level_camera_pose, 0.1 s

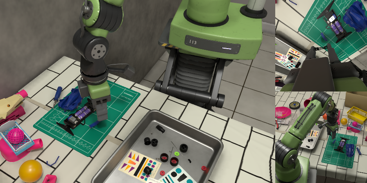R -102 547 501, 0 100 0, -36 0 93, 42. Camera 630, 1 69 73, 100 -1 0
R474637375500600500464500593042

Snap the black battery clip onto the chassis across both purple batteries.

R464638383500600501441500581032
